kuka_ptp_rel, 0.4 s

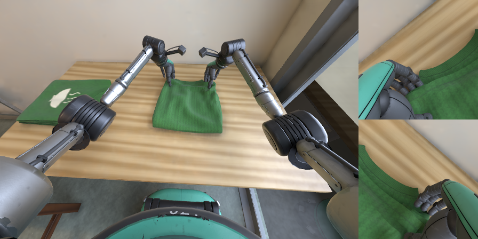R joints 64 12 -32 60 31 -77 17, 682 -120 834, -17 9 -98, 98 12 -16, 47, tips 15 17 125, 21 78 126, 4 79 126, -14 78 123, -29 79 111. L joints 68 9 -39 55 33 -75 22, 688 79 837, -17 -9 -98, -98 11 16, 45, tips 15 -17 125, 22 -76 126, 4 -78 126, -13 -78 123, -29 -80 110. Torso joints 211. Base. Head 3 46. Camera 150 4 1248, 57 4 -82, 5 -100 -1

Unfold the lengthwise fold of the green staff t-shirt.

R: PTP_REL {A1 -0.66, A2 0.22, A3 -0.07, A4 1.69, A5 -1.36, A6 0.84, A7 1.89}
R: GRIP(58.5)
R: SET_thumb({thumb_x 0.5, thumb_y 1.5, thumb_z 0.4})
R: SET_index({index_x 0.0, index_y 1.4, index_z 0.1})
R: SET_ring({ring_x 0.3, ring_y 4.2, ring_z -0.5})
R: SET_little({little_x 1.5, little_y 4.8, little_z -1.5})
L: PTP_REL {A1 -0.72, A2 0.29, A3 -0.27, A4 1.84, A5 -1.86, A6 1.09, A7 2.46}
L: GRIP(58.8)
L: SET_thumb({thumb_x 0.4, thumb_y -2.0, thumb_z 0.6})
L: SET_index({index_x -0.4, index_y -1.8, index_z -0.3})
L: SET_ring({ring_x 0.0, ring_y -5.0, ring_z -0.6})
L: SET_little({little_x 1.3, little_y -3.3, little_z -0.1})
